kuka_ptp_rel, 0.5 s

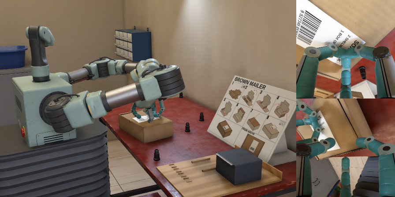R joints 110 32 -101 122 -111 66 47, 459 -13 123, 27 42 -87, -81 -38 -44, 45, tips 0 -31 147, 26 15 146, -26 15 147. L joints 97 22 -91 84 -116 107 91, 552 80 75, 1 -7 -100, 45 89 -6, 0, tips 0 7 132, 6 -2 133, -6 -2 133. Torso joints 182. Base. Camera -215 -1323 604, 45 85 -26, 88 -47 -3

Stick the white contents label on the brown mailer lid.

R: PTP_REL {A1 -5.30, A2 1.89, A3 1.44, A4 -14.16, A5 17.23, A6 3.38, A7 -26.42}
R: GRIP(53.4)
R: SET_thumb({thumb_x 0.0, thumb_y -2.6, thumb_z 0.0})
R: SET_index({index_x 1.8, index_y 1.5, index_z 0.0})
R: SET_middle({middle_x -1.7, middle_y 1.4, middle_z 0.0})
L: PTP_REL {A1 0.03, A2 0.03, A3 0.02, A4 0.13, A5 -0.02, A6 0.01, A7 0.10}
